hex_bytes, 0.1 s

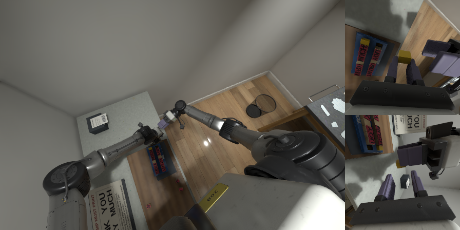R -69 790 236, -74 29 -61, -22 -96 -19, 40. L -89 797 170, 22 96 18, 74 -29 61, 23. Base. Head -40 69. Camera 966, 0 93 36, 100 0 0

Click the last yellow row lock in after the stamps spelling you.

7ED7FC88E8087FD7F593C800800800800800800DB4800800800800800
